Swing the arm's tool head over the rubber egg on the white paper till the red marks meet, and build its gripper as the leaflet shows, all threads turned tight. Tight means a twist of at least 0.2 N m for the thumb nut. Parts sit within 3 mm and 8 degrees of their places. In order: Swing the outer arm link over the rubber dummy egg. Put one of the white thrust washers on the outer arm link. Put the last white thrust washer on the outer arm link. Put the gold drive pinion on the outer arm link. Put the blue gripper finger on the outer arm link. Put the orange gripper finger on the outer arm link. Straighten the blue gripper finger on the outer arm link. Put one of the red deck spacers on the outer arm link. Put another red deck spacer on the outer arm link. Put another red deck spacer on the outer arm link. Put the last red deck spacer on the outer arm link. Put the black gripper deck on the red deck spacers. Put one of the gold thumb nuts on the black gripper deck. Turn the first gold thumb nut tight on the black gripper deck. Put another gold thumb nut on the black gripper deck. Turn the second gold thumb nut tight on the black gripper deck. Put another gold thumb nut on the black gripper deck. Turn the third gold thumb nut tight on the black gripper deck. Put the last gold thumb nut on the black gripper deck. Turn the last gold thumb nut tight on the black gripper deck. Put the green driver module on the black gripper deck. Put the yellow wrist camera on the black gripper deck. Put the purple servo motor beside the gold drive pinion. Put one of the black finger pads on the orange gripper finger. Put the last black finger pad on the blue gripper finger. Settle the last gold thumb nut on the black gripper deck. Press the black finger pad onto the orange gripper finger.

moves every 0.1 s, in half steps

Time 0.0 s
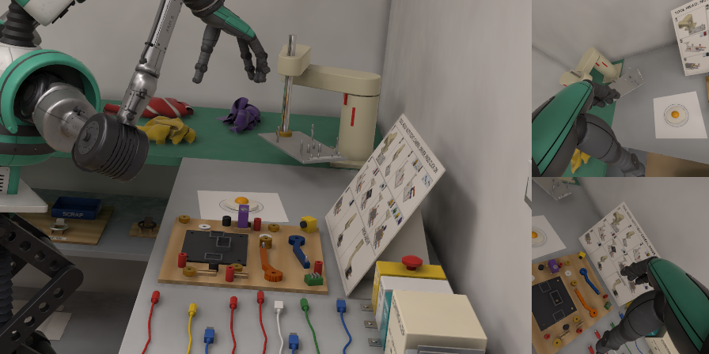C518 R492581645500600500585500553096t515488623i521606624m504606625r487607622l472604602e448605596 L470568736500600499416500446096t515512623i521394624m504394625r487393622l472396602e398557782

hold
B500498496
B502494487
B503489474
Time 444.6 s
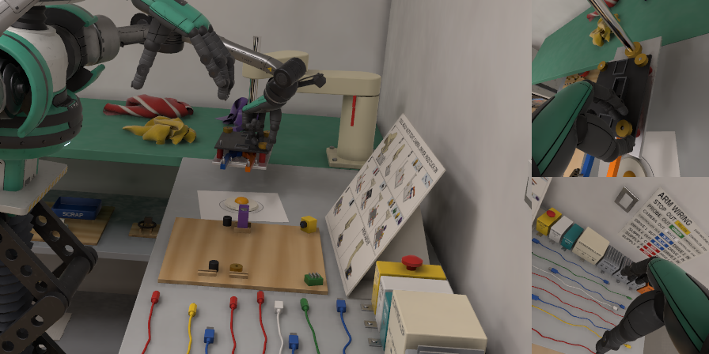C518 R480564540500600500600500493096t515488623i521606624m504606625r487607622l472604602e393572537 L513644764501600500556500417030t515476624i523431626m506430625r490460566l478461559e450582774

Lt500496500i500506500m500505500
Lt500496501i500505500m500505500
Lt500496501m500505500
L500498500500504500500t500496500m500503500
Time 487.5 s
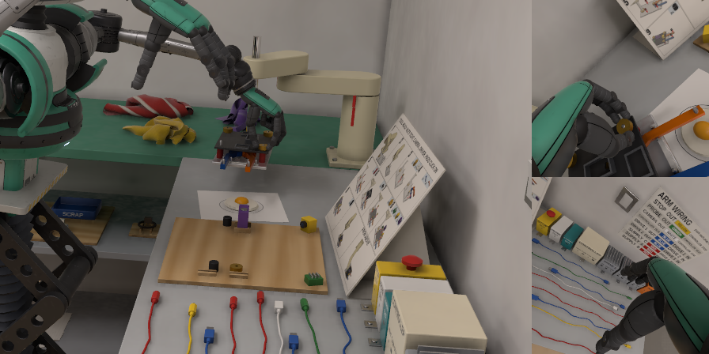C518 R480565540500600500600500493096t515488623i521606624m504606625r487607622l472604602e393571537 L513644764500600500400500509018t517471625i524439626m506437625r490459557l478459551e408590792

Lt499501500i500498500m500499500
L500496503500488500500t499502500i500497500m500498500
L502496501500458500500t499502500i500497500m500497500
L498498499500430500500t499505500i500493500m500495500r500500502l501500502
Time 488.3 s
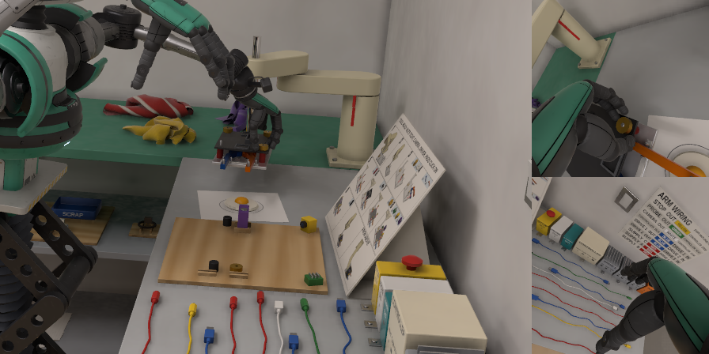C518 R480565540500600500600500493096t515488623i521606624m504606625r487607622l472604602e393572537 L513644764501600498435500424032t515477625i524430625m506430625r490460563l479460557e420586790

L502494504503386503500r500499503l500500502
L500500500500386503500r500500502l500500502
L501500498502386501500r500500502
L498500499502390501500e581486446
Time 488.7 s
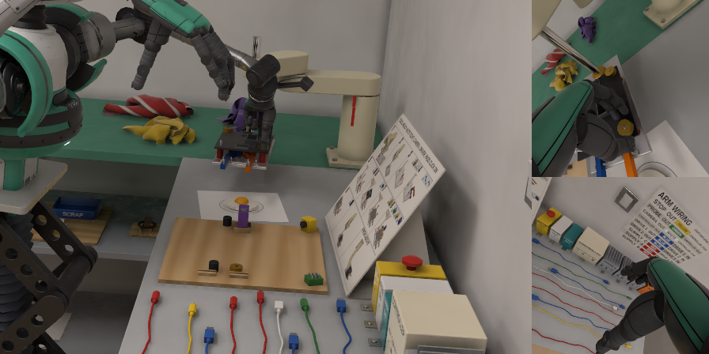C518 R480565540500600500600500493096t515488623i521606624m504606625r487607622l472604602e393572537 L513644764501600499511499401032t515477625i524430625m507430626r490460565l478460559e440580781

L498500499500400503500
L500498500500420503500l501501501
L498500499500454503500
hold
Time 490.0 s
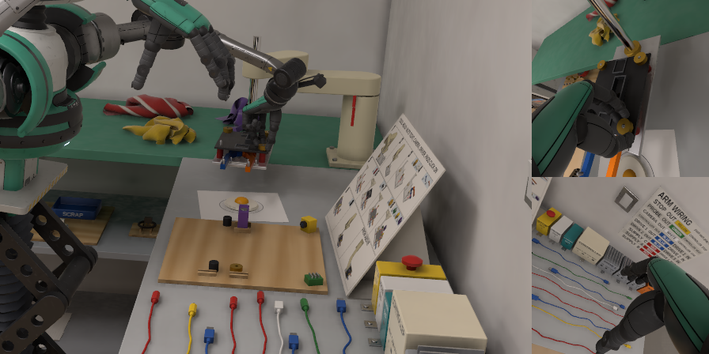C518 R480565540500600500600500493096t515488623i521606624m504606625r487607622l472604602e393572537 L513644764501600500555499417021t515471625i524436625m506435625r490460566l479461560e450580773

Lt502476491i498510496m499511495l501500497
L499500502t502476491i498510497m500511496r500500497
Lt502474490i498511496m500512495r500500497l501499497
L497498500500502500500t502473489i499512496m500513495
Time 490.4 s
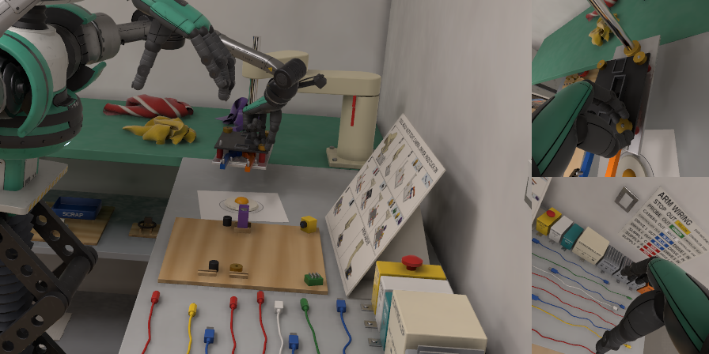C518 R480565540500600500600500493096t515488623i521606624m504606625r487607622l472604602e393572537 L513644764501600500555499417016t516468624i523438624m506437624r490460562l479461555e451580773

L497498500500514500500t502471488i499513495m499514494r500500497
L499500502500526500500i498513496r500500497l500500498
L499500502500536500500l500500498
L499498502500540500500
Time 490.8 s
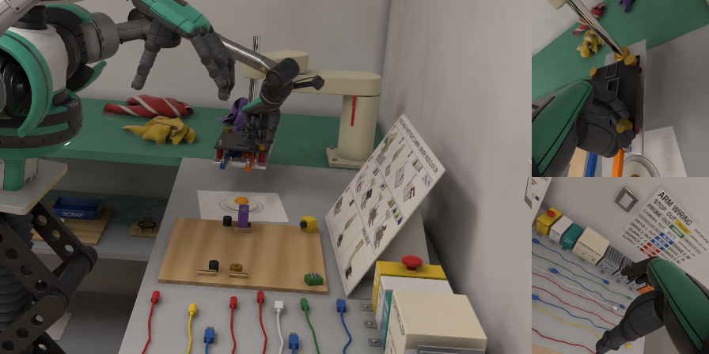C518 R480565540500600500600500493096t515488623i521606624m504606625r487607622l472604602e393572537 L513644764500600500537500407015t518468624i523438625m505438624r490460559l479460553e448579775

L499500502500542500500r500499498l500499498
L500500500500542500500
L500500500500544500500t498471488m500512495
L500500500500542500500i499514495r499499499l500499499
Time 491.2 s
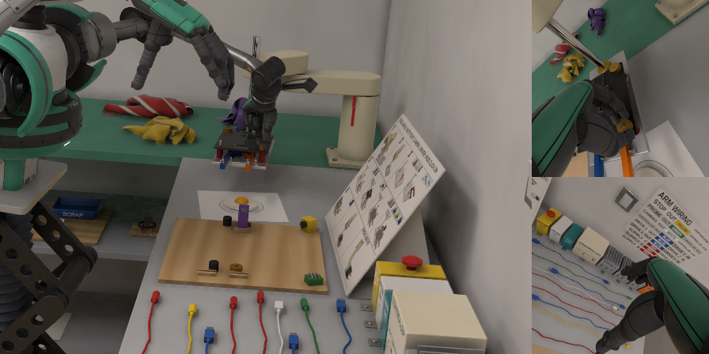C518 R480565540500600500600500493096t515488623i521606624m504606625r487607622l472604602e393572537 L513644764500600500507500400015t519468624i523438625m505439624r490459557l479459551e443579779

L500500500498538499500
L500500500498532499500t496472488r499499499
L500500500500490500500
hold
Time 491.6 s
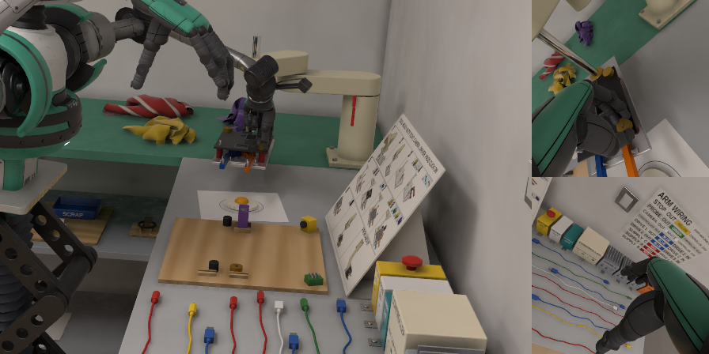C518 R480564540500600500600500493096t515488623i521606624m504606625r487607622l472604602e393572537 L513644764500600500501500400014t518467624i525439625m505438625r490458556l478458551e440580781

Lt495473488i497512495r500498500
hold
hold
Lt497483494i499508497m501509496r500500499
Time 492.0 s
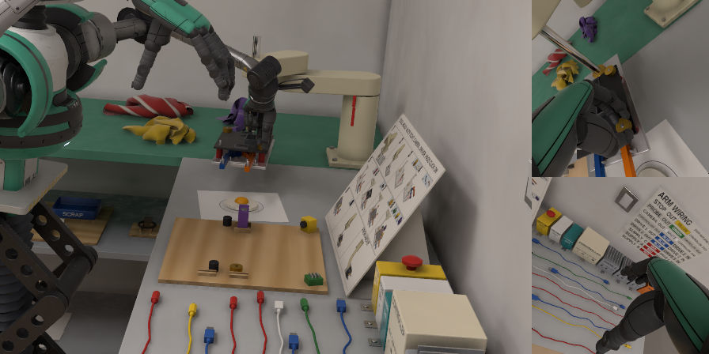C518 R480565540500600500600500493096t515488623i521606624m504606625r487607622l472604602e393572537 L513644764500600500502500400014t517467624i524439625m505438625r490457556l478458551e441580780

Lt499497500i500502500m500502500r500501500
Lt500501500i500499500m500499500
Lt500501500i500499500m500498500
Lt500501500i500498500m500498500
Lt499502500i500498500m500498500
Lt499507500i500493500m500493500r500501502l500501502
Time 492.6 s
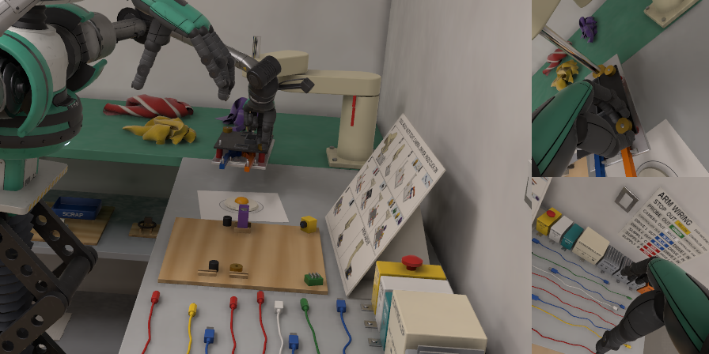C518 R480565540500600500600500493096t515488623i521606624m504606625r487607622l472604602e393572537 L513644764500600500501500400020t518470624i525436625m505435625r490458556l478458551e441580780

Lt497508499i499494500m501494500r500503503l500502505
Lt498505500m501496500r500501506l500501504
Lr500501504
Lr500500503l501502503
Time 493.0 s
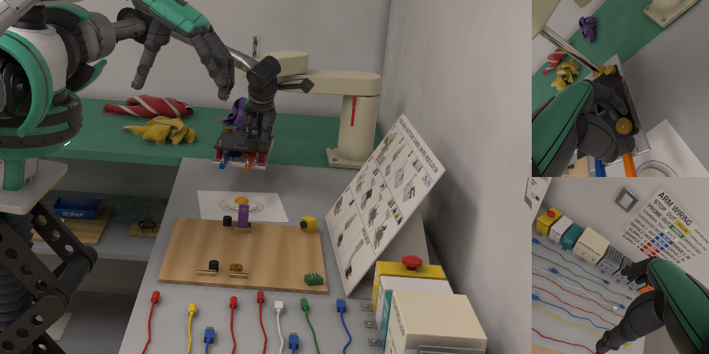C518 R480565540500600500600500493096t515488623i521606624m504606625r487607622l472604602e393572537 L513645764500600500501500400033t516477624i524430625m506429625r490460561l478460555e441580780

Lr500500502l501502503
Lr500500502
Lr500500502l501500502
Lr500500502
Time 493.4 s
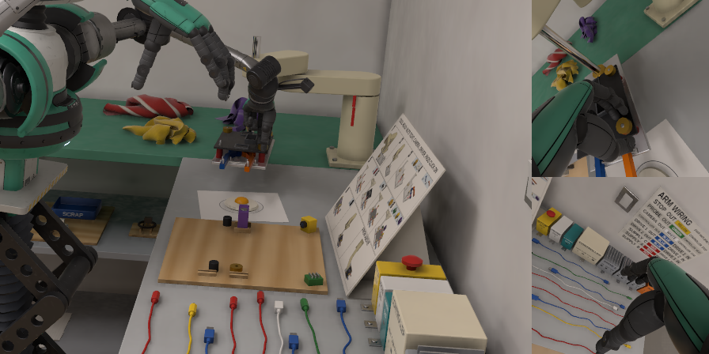C518 R480565540500600500600500493096t515488623i521606624m504606625r487607622l472604602e393572537 L513645764500600500501500400033t516477624i524430625m506429625r490460564l479462558e441580780

L500498500500488500500r500500502l500499501
L500498500500458500500l500499501
L500498500500432500500
L502500501502422501500
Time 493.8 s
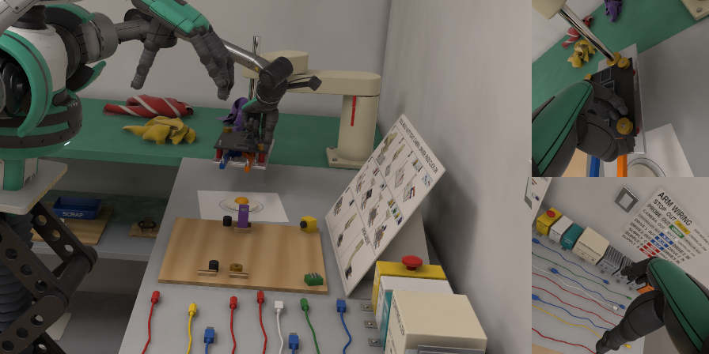C518 R480565540500600500600500493096t515488623i521606624m504606625r487607622l472604602e393572537 L513644764501600500535499406033t516477624i524430625m506429625r490460566l479461559e446580777

L502502501502434501500
L500502500500464500500
hold
hold
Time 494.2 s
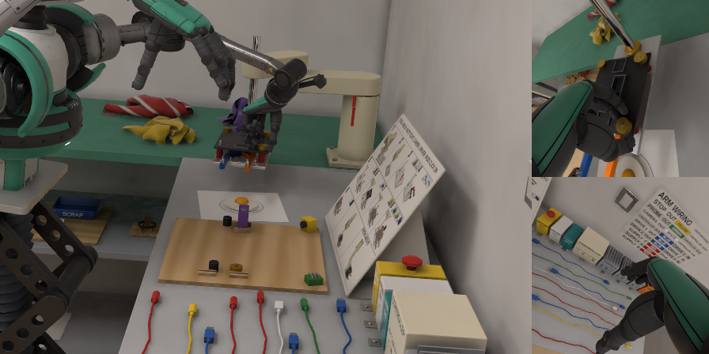C518 R480565540500600500600500493096t515488623i521606624m504606625r487607622l472604602e393572537 L513645764501600500556500417033t516477624i524430625m506429625r490460566l479461559e451581773

hold
L497500500
L496500502
L496500502
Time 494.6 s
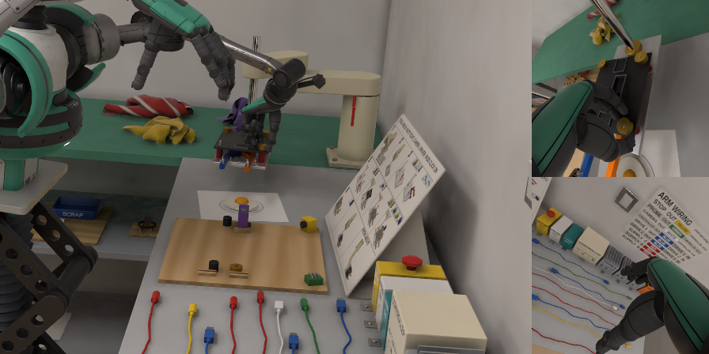C518 R480565540500600500600500493096t515488623i521606624m504606625r487607622l472604602e393572537 L513645764501600500556500417033t516477624i524430625m506429625r490460566l479461559e450581773

hold
hold
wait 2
L502500501t499497500i500502500m501502500
Lt499492500i500507500m501508500
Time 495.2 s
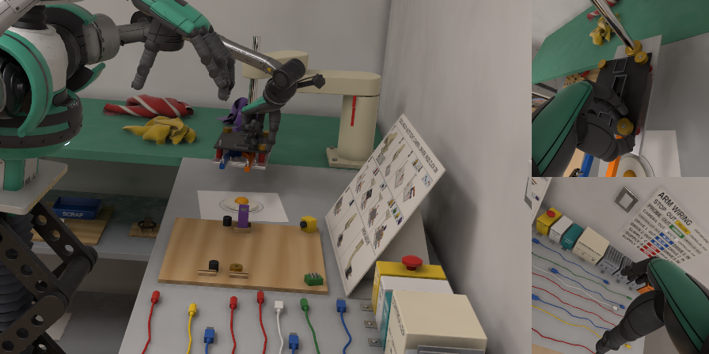C518 R480565540500600500600500493096t515488623i521606624m504606625r487607622l472604602e393572537 L513645764501600500556500417030t515476624i524431625m506430625r490460566l479461559e450581774

Lt500488500i500511500m500512500
Lt500492500i500508500m500508500
Lt501493498i499501499m500501499r500500499l500500499
Lt502482493i499504497m500505496r500500497l500500498
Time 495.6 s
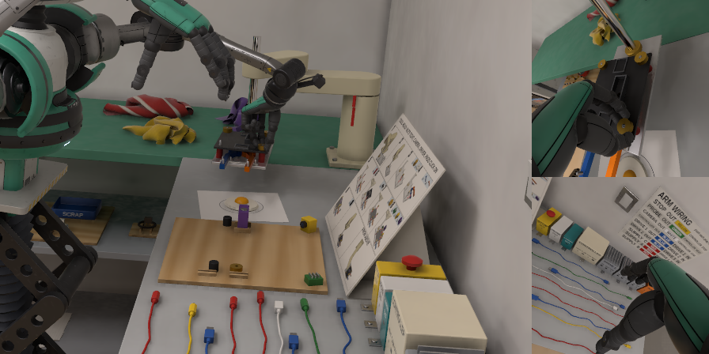C518 R480565540500600500600500493096t515488623i521606624m504606625r487607622l472604602e393572537 L513645764501600500556500417019t515470625i524437625m507437625r490460565l479461559e450581773

Lt503472488i498510496m499511494l500500497
Lt503472488i498512496m499512494r500500497
Lt503472489i498514496m499513495r500500497l501499497
L497498503500510500500m500513494r500500497
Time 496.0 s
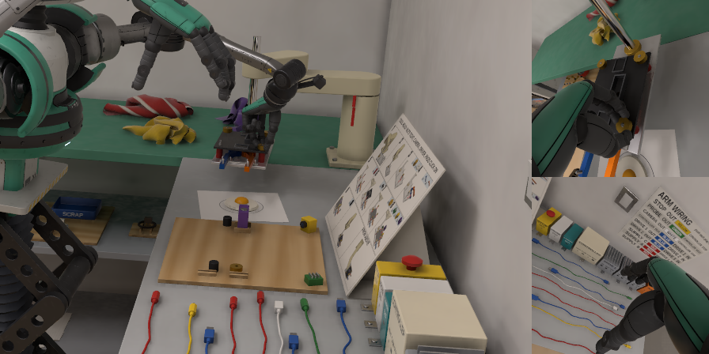C518 R480565540500600500600500493096t515488623i521606624m504606625r487607622l472604602e393572537 L513645764500600500555500416015t515468624i524438625m506438624r490460561l479460556e450581773

L497498503500522500500r500500497l501499498
L499498502500528500500r500499497l500500498
L499498502500528500500e485488511
L499498502500524500500t501472488m499512495r500499498l500500498
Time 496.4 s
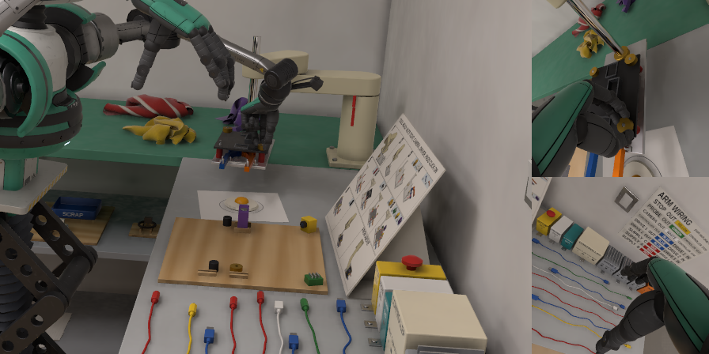C518 R480565540500600500600500493096t515488623i521606624m504606625r487607622l472604602e393572537 L513645764500600500538500407015t518468624i524438625m506439624r490459558l479460553e448580775

L500498503500520500500
L502498501500518500500t499472488m499510495r500499498l500499498
L502498501500518500500
L500498503500516500500t497472488
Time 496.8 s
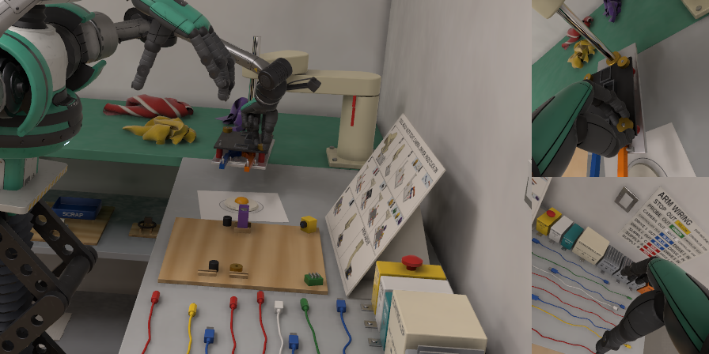C518 R480565540500600500600500493096t515488623i521606624m504606625r487607622l472604602e393572537 L513645764500600500526500403014t519468624i524438625m505439624r490458556l478459551e446579777

L499498502500516500500r499499499l500499499
L499498502500518500500
L499498502500518500500t495473489m501510496r499499499
L499498502500512500500
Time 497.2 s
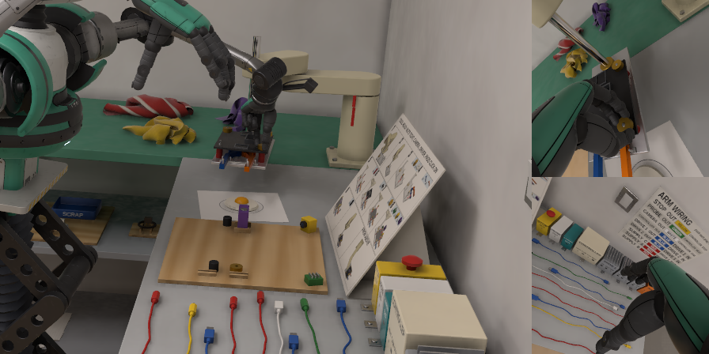C518 R480565540500600500600500493096t515488623i521606624m504606625r487607622l472604602e393572537 L512645764500600500515500401014t519468624i524438625m505439624r490457556l478458550e443580779

L500498500500508500500
L502498501500508500500t494473488i498513495
L500498500500508500500
L499498502500506500500t493473488
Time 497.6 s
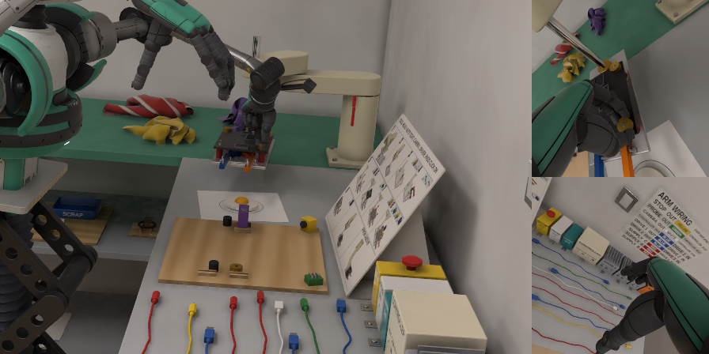C518 R480565540500600500600500493096t515488623i521606624m504606625r487607622l472604602e393572537 L513645764500600500510500401014t519468624i524438625m505439625r490457555l478458550e443580779

L499498502500506500500
L500498500500506500500
L500498500500508500500t491473488
hold
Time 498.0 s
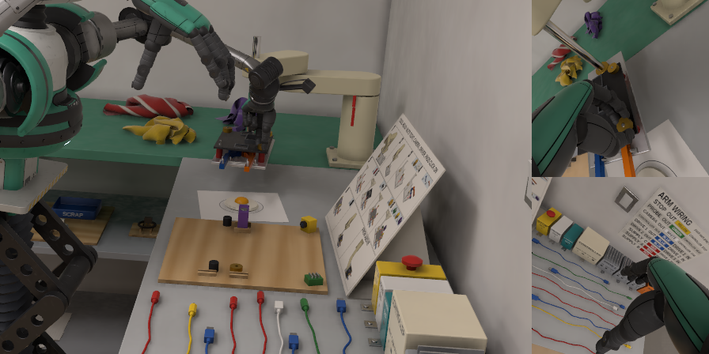C518 R480565540500600500600500493096t515488623i521606624m504606625r487607622l472604602e393572537 L513645764500600500506500400014t519468624i524438625m506438625r490457555l478458550e442580780

L499498502500506500500
L497498500500508500500
L497498500498508499500
L497498500498510499500t491474488m500512494
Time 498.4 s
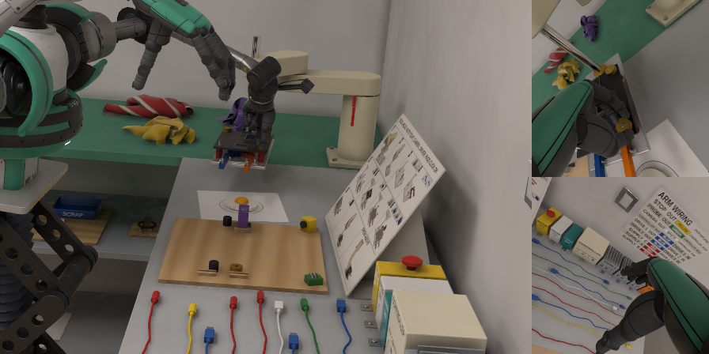C518 R481565540500600500600500493096t515488623i521606624m504606625r487607622l472604602e393572537 L513645764500600500502500400014t518467624i524438624m506438625r490457555l478458550e441580780

L497498500500516500500
L497498500500518500500
L497498500500516500500
L497498500500512500500
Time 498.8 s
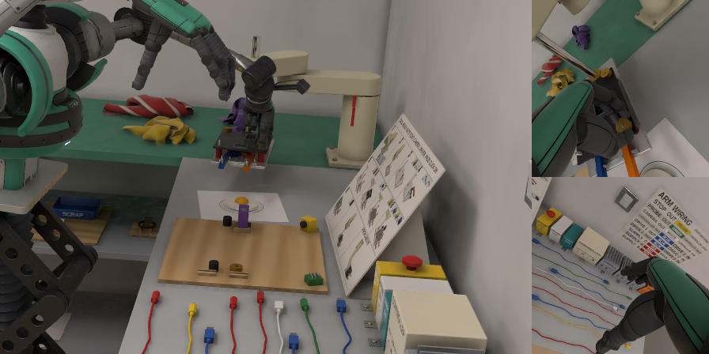C518 R480565540500600500600500493096t515488623i521606624m504606625r487607622l472604602e393572537 L513645764500600500491500400014t517467624i524439624m506438625r490457555l478458550e439580782

Lt490474489
hold
hold
Lt495487495i499506498m500507497
L496498499t501500500i500499500m500501500
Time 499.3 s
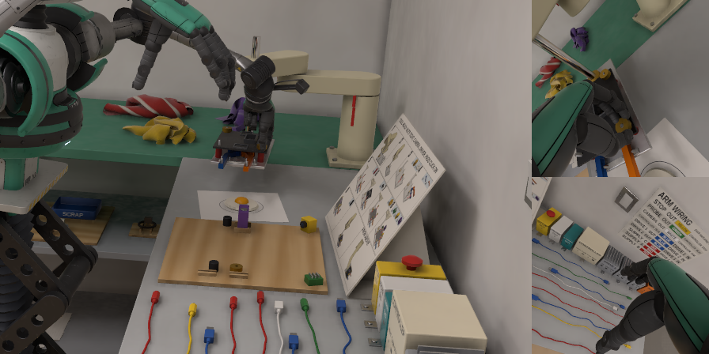C518 R481565540500600500600500493096t515488623i521606624m504606625r487607622l472604602e393572537 L513645764500600500490500400015t517468624i524438624m506437625r490457555l478458550e438580782

Lt501501500m500499500
Lt500501500i500498500m500499500
Lt499502500i500498500m500498500
Lt499502500i500498500m500497500
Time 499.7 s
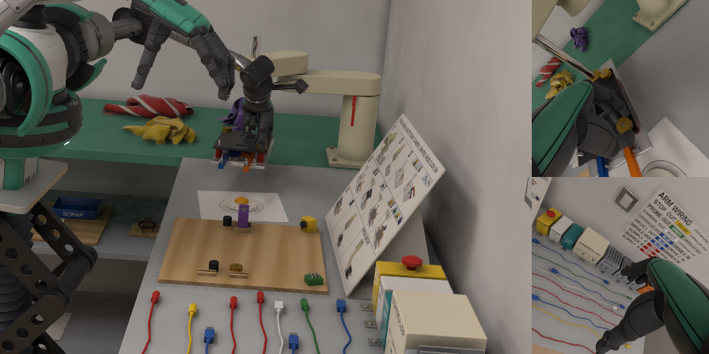C518 R480565540500600500600500493096t515488623i521606624m504606625r487607622l472604602e393572537 L512645764500600500490500401020t518470624i524435625m506435625r490457555l478458550e438580782

Lt498508500i500493500m500493500r500501504l500502503
Lt497507500m500495500l500501503
Lt498505500i500496500m501497500r500502507l501502506
Lr500501504l501501503
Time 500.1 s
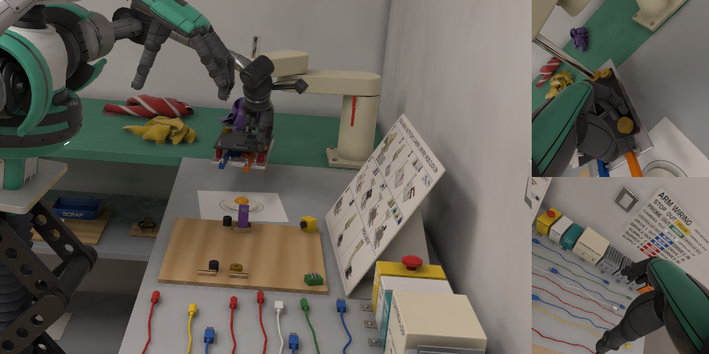C518 R480565540500600500600500493096t515488623i521606624m504606625r487607622l472604602e393572537 L512645764500600500489500401033t516477624i524429625m506430625r490459561l478460555e438580782

Lt499500500
Lr500500502l500500502
hold
Lr500500502
Lr500500502l501500502
L500498500500488500500
L500498500500466500500r500500502
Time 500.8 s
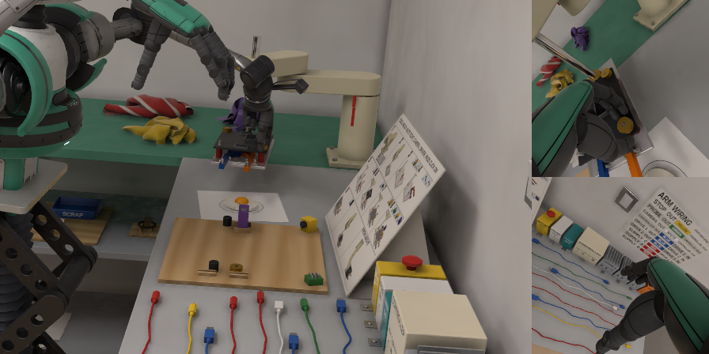C518 R480565540500600500600500493096t515488623i521606624m504606625r487607622l472604602e393572537 L512645764500600500493500400032t515477624i524429625m507430625r490460565l479461559e439580782

L502498501500444500500
L503498500500430500500
L501500498500430500500
L500502500500436500500
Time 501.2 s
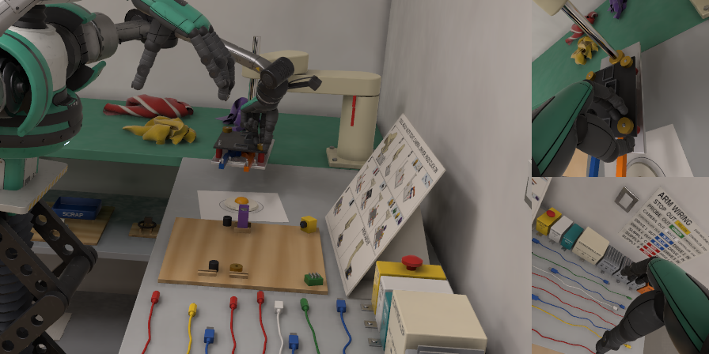C518 R480565540500600500600500493096t515488623i521606624m504606625r487607622l472604602e393572537 L513644764500600500538500407032t515477624i524429625m507430625r490460566l479460559e447580776

L499502502500454500500
L499500502502478501500
hold
hold
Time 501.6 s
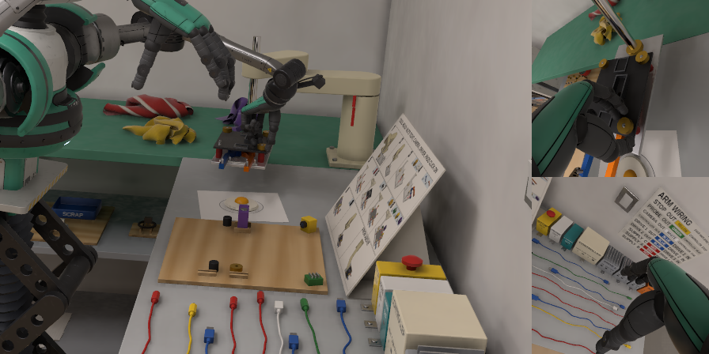C518 R480565540500600500600500493096t515488623i521606624m504606625r487607622l472604602e393572537 L512645764500600500556500417032t515477624i524429625m507430625r490460566l479460559e450581773

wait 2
Lt500498500i500501500m500503500
Lt500492500i500507500m500508500
Lt500489500i500510500m500512500
Lt500490500i500510500m500507500
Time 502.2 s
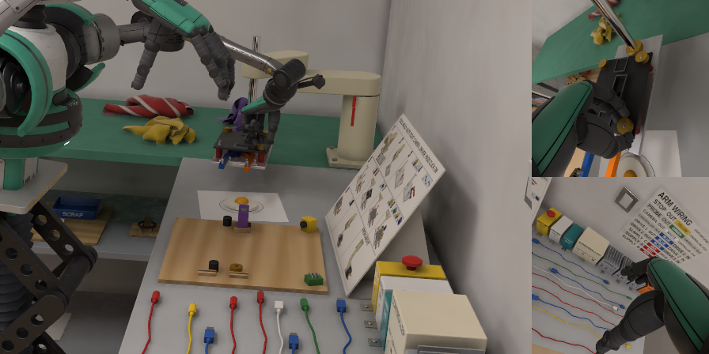C518 R480565540500600500600500493096t515488623i521606624m504606625r487607622l472604602e393572537 L512645764500600500556500417019t515471625i524437625m507438626r490460566l479460559e450581773

Lt500502500i500504501m500505500
Lt501494498i499501499m499504498
Lt502482494i498506498m499509496r500500497l500500498
Lt503470488i498511495m499512493
L499500502500502500500t504469487i498512495m499513493r500500497l501500497
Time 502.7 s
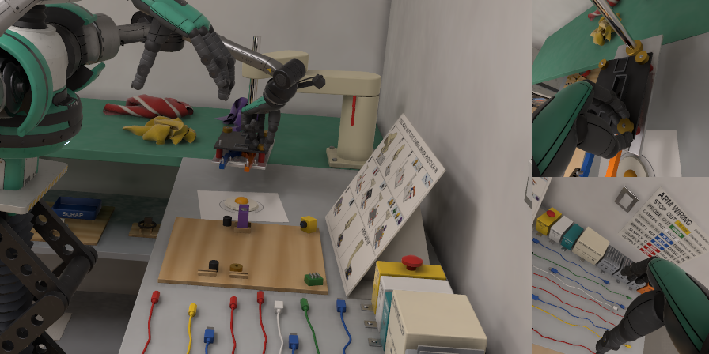C518 R480565540500600500600500493096t515488623i521606624m504606625r487607622l472604602e393572537 L513645764500600500556500417016t514470624i524438625m506439625r490460564l479460558e450581773

L499500502500512500500t504469487i498513495m499514493r500500497e493490505
L499498502500522500500t504470488l501499498
L499498502500526500500r500500497l500500498
L499498502498526499500i498514495m501513494r500500497l500500498
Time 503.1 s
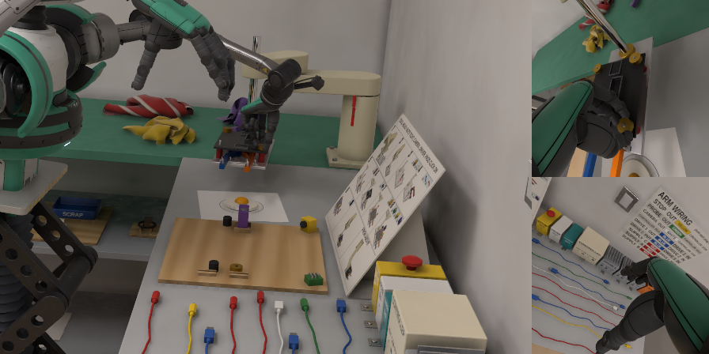C518 R480565540500600500600500493096t515488623i521606624m504606625r487607622l472604602e393572537 L512645764500600500545500410015t516469624i524438625m505441624r490460561l479460555e449580775

L499500502500524500500
L499500502500520500500m500512495r500499497l500499498
L502498501500518500500
L502498501500516500500t499470487m499511495r500499498l500499498
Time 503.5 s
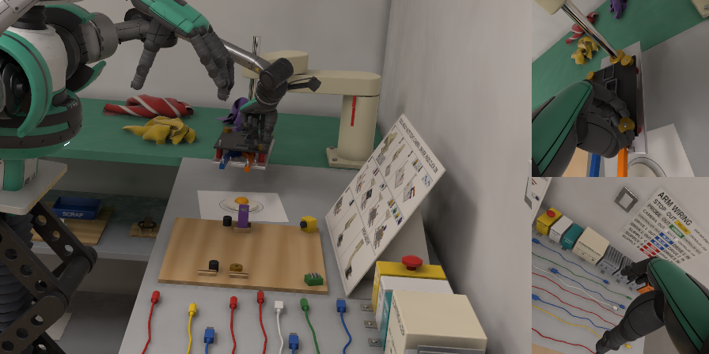C518 R480565540500600500600500493096t515488623i521606624m504606625r487607622l472604602e393572537 L512645764500600500530500405014t518469624i524437625m506442624r490459558l478459553e446580777

L500500500500516500500
L499500502500518500500t498471488r500499499l500499499
L499498502500518500500
L499498502500516500500
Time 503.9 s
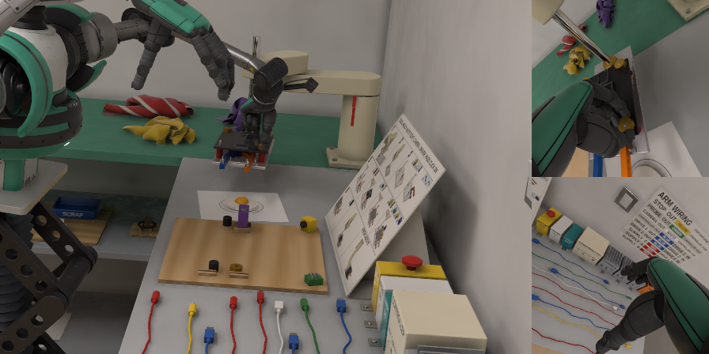C518 R480565540500600500600500493096t515488623i521606624m504606625r487607622l472604602e393572537 L512645764500600500518500402014t519468624i525438625m506442625r490458557l478458551e444580778

L500500500500516500500t496471488m500510495r500499499
L500500500500518500500
L500498500500518500500
L502498501500516500500t494472488i497515495
